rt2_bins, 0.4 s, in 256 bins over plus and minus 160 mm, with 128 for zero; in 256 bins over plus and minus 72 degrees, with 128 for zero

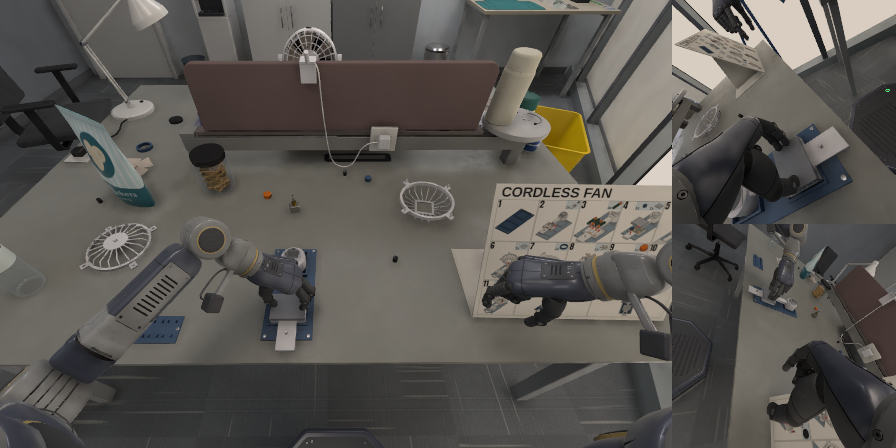R 334 -300 152, 0 0 -100, 49 87 0, 34, tips 15 13 124, 15 81 125, 6 43 74, -10 40 66, -22 39 60. L 405 104 44, 0 0 -100, 0 100 0, 46, tips 15 -17 124, 24 -79 125, 6 -78 125, -10 -40 66, -21 -39 59. Base. Head 0 48. Camera 111 -1 625, 67 0 -74, 0 -100 0

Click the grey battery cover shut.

0 128 128 128 128 128 128 164 128 128 128 128 128 128 128 128 128 128 128 128 128 128 128 128 128 122 128 128 128 121 128 133 128 128 126 128 128 126 128 128 128 128 128 128 128 128 128 128 128 128
